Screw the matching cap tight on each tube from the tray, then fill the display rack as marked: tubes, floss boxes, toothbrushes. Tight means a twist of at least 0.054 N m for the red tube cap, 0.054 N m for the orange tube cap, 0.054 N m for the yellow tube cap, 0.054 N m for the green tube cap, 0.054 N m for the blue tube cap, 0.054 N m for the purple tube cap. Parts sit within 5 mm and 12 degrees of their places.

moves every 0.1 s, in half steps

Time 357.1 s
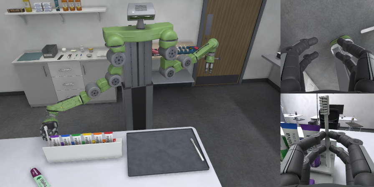C533 R361711457526501403403498474002t518491646i518509646m482511646r482490646e410689552 L653703656500600500474500403040t518528647i518472647m482472646r482528647e589664622

hold
R507500496
hold
R504498500500500500500
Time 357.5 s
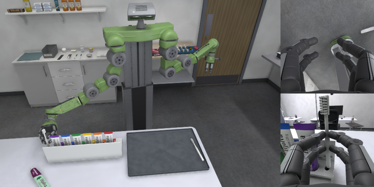C533 R361712455525501403403500475002t518491646i518509646m482511646r482490646e409688551 L654704655500600500474500403040t518528647i518472647m482472646r482528647e589665622

hold
hold
Re506538504
hold
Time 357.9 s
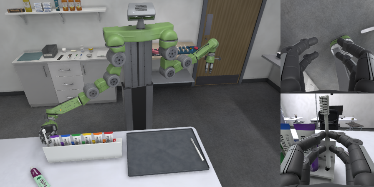C533 R361712454525500403403500475002t518491646i518509646m482511646r482490646e409689551 L653703655500600500474500403040t518528647i518472647m482472646r482528647e589665622

R503498501
hold
R503498501
hold
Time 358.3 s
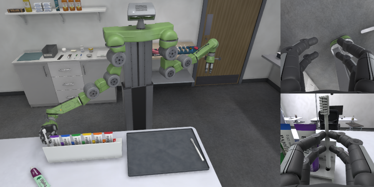C533 R361712454525500403403500475002t518491646i518509646m482511646r482490646e409689551 L653703656500600500474500403040t518528647i518472647m482472646r482528647e589665622

hold
hold
R502500499499500498500
R504506498498500496500
R504520498
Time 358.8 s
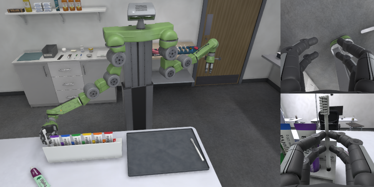C533 R362713454525499403403502475002t518491646i518509646m482511646r482490646e409689551 L653703656500600500474500403040t518528647i518472647m482472646r482528647e589665622

R502534499
R500536500
R500532500
R500526500
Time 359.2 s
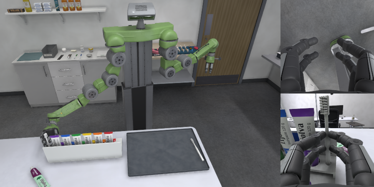C533 R362721454525499403403502475002t518491646i518509646m482511646r482490646e407690549 L653703656500600500474500403040t518528647i518472647m482472646r482528647e589665622

R500520500
R500514500
R500508500
R503504501
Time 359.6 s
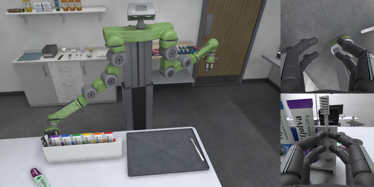C533 R362723454525499403403502475002t518491646i518509646m482511646r482490646e406690549 L653703656500600500474500403040t518528647i518472647m482472646r482528647e589665622

hold
R500500500
hold
hold
Rt500508496i500487494m500486494r500513494
